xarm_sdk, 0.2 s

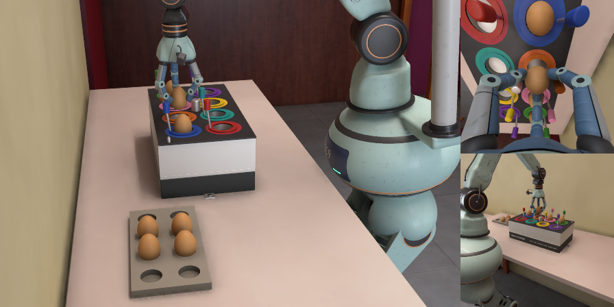R 447 -102 204, -1 0 -100, 88 -48 0, 38, tips 0 -27 147, 23 14 147, -23 13 146. Base. Camera 589 1263 655, -18 -90 -41, -98 20 -1
arm.set_servo_cartesian([446.7, -102.2, 204.2, -179.8, 0.3, 61.6])
arm.set_gripper_position(224)
arm.move_thumb(0.0, -27.1, 146.7)
arm.move_index(23.0, 13.7, 146.9)
arm.move_middle(-23.0, 12.9, 146.4)
base.move(0.0, 0.0, 0.0)

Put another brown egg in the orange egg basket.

arm.set_servo_cartesian([447.2, -104.4, 195.2, -179.8, 0.3, 61.6])
arm.set_gripper_position(137)
arm.move_thumb(0.0, -20.2, 144.6)
arm.move_index(14.2, 8.0, 143.7)
arm.move_middle(-15.2, 8.4, 143.6)
base.move(0.0, -0.2, 0.0)
